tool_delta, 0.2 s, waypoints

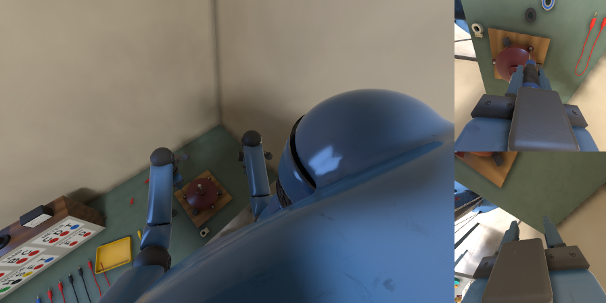R 96 750 417, 0 100 0, 4 0 100, 52. L -228 732 320, 0 100 0, -62 0 78, 30. Base. Camera 951, 0 83 56, 100 0 0

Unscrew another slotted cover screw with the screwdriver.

R500500500 L501498499500499610490 B500500500
